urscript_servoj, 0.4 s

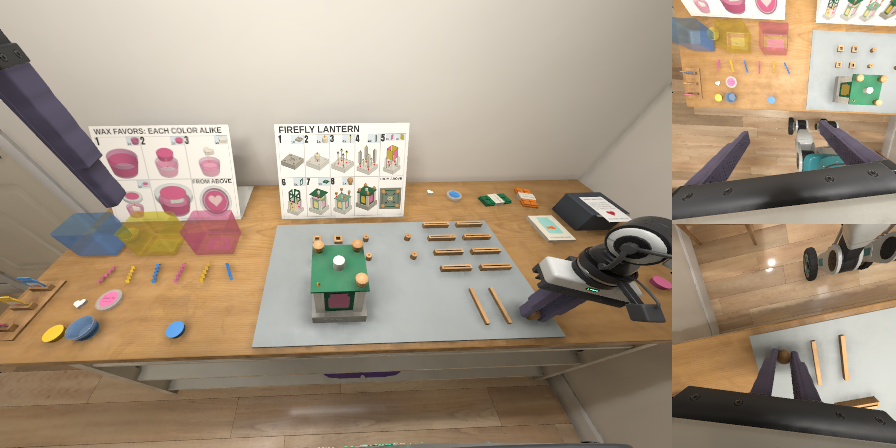R joints 104 88 -125 108 -96 70 41, 348 -469 30, 0 0 -100, 34 94 0, 24. L joints 155 57 -118 108 -50 108 -121, 331 291 403, 0 0 -100, 18 -98 0, 128. Torso joints 373. Base. Camera 151 -3 544, 70 -3 -72, -4 -100 0
servoj([1.8215, 1.5379, -2.1843, 1.8866, -1.6796, 1.2251, 0.7167]) # right
rq_move(208) # right
servoj([2.7117, 1.0014, -2.0589, 1.8931, -0.8656, 1.8796, -2.1044]) # left
rq_move(0) # left
set_torso([0.373])
set_base([0.000, 0.000, 0.0000])

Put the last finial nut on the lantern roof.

servoj([1.8619, 1.5274, -2.1063, 1.9954, -1.6621, 1.3446, 0.7478]) # right
rq_move(228) # right
servoj([2.7108, 1.0017, -2.0593, 1.8922, -0.8666, 1.8795, -2.1057]) # left
set_base([0.000, 0.000, 0.0002])
